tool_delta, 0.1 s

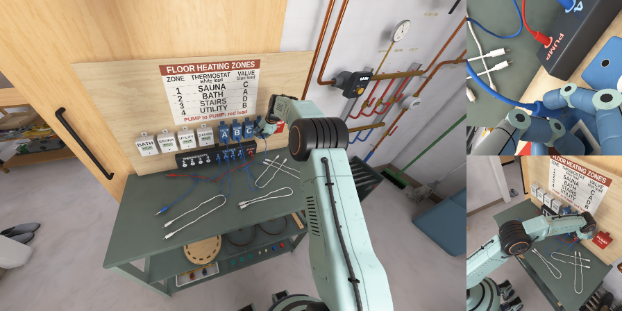R 164 509 729, -12 93 35, -29 -37 88, 20, tips 0 28 100, 13 0 132, -12 0 132. Base. Camera 685, 0 66 75, 100 0 0

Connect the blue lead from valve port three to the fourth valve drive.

R500503502500500500485t500500500i490503496m508503497 B500500500
